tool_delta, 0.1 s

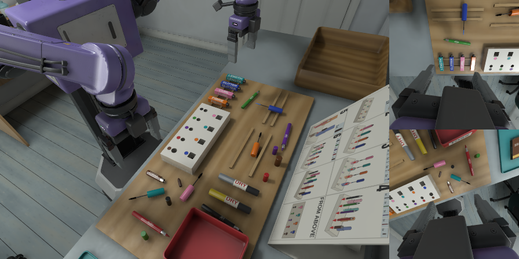R -161 420 331, 0 100 0, -67 0 -74, 94. L 124 417 707, 0 100 0, -67 0 -74, 94. Base. Camera 610, -6 74 67, 100 7 0

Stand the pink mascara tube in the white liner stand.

R505500503500499500500 L505500503500499500500 B538500500
